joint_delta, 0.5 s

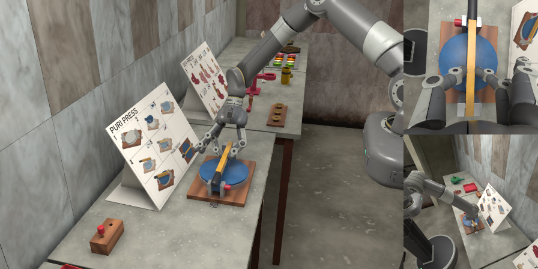R joints 46 59 25 90 -8 57 -54, 594 -146 101, 3 50 -86, 100 6 6, 11, tips 0 -18 175, 30 105 172, 0 16 176, -30 96 176. Torso joints 920. Base. Camera 284 984 784, 30 -84 -46, -94 -33 -1

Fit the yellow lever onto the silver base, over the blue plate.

R499507499496500498499497t500499500i500502500m500500500r500499500 B500500500
